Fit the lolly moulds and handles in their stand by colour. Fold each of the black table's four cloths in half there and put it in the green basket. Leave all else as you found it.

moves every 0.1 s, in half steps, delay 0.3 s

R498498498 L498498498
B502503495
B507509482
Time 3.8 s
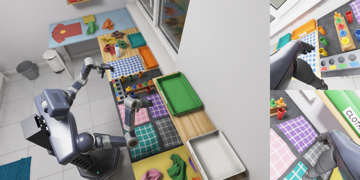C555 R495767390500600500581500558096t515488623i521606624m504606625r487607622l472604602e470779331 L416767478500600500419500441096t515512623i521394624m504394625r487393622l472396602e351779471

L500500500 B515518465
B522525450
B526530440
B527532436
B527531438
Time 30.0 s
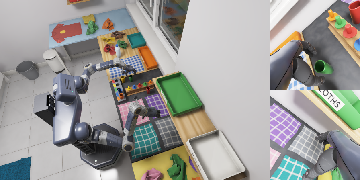C555 R507766372500600500596500529096t515488623i521606624m504606625r487607622l472604602e465779324 L465810507499600500404499471064t515493624i524414625m506414625r490460566l478461559e364780504

L500506498e500502500
hold
hold
Lt500495500i500505500m500504500
Li500506500m500505500
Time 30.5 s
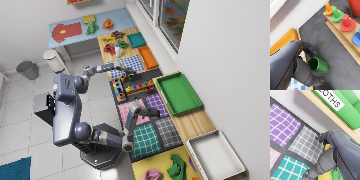C555 R507767372500600500596500529096t515488623i521606624m504606625r487607622l472604602e465779324 L465816507500600500404500471064t515493624i524414625m506414625r490460566l478461559e363782503

Lt500495500i500506500
L498498498t500495500i500505500m500505500
Lt500496500i500505500m501505500
Lt500496500i500505500m501505500
Lt500496500i500504500m500505500
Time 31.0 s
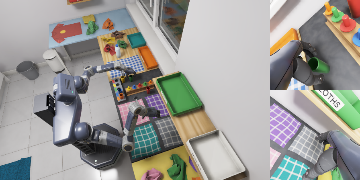C555 R507766372500600500596500529096t515488623i521606624m504606625r487607622l472604602e465779324 L465816507500600500404500471054t515488624i524420625m506419625r490460566l478461559e363782503

Lt500496500i500504500m500505500
Lt500496500i500504500m500505500
Lt500496500i500504500m500505500
Lt500496500i500504500m500505500
Lt500496500i500504500m500505500
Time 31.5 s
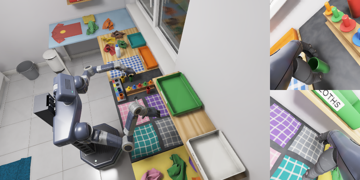C555 R507766372500600500596500529096t515488623i521606624m504606625r487607622l472604602e465779324 L465816507500600500404500471040t515482624i524427625m506427625r490460566l478461559e363782503

Lt500501500i500504500m500500499
Li500504500
Li500504500m500499499
Lt500491499i500501500m500504500
Lt501485498i499502499m500507499r500500497l501499498
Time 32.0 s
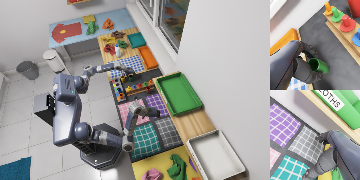C555 R507766372500600500596500529096t515488623i521606624m504606625r487607622l472604602e465779324 L465816507500600500404500471035t515481625i524433625m506430625r490460566l478461559e363782504

L498496498t501489498i499501499m500505499
L498480498t501490498i499504499m500506498r500500497l501499497
L500460498t501489498i499505499m499507498r500500497
L500436498r500500497l500500498
L498418496r500500497l500500498e513456513
